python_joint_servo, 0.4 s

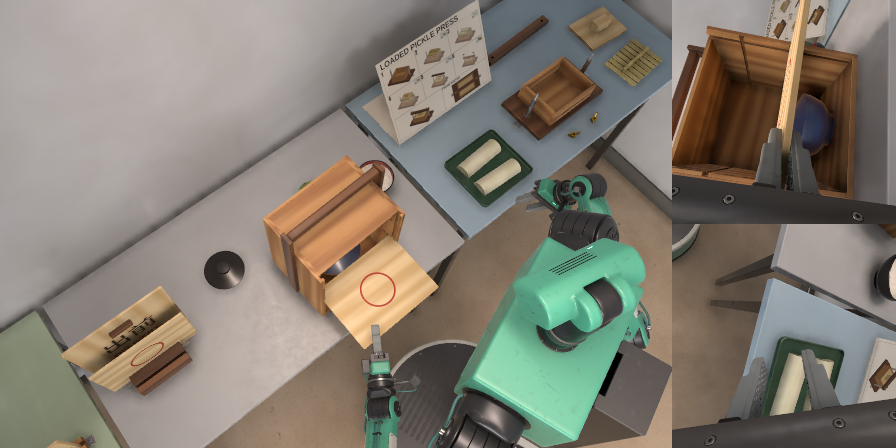R joints -38 -1 62 132 -118 89 -141, 190 -490 171, 53 13 -84, 83 15 54, 34. L joints 3 46 -66 111 53 23 60, 367 48 140, 60 -80 1, 1 -1 -100, 6. Torso joints 811. Base. Camera 256 446 1765, 21 -34 -92, -85 -53 1
right.servo_j([-0.661, -0.021, 1.077, 2.305, -2.067, 1.552, -2.464])
right.gripper.move(0.034)
left.servo_j([0.054, 0.797, -1.158, 1.945, 0.917, 0.405, 1.051])
left.gripper.move(0.006)
torso.move(0.811)
base.move(0.000, 0.000, 0.000)

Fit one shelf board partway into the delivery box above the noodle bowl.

left.servo_j([0.099, 0.733, -1.130, 1.899, 0.943, 0.360, 1.059])
left.gripper.move(0.000)
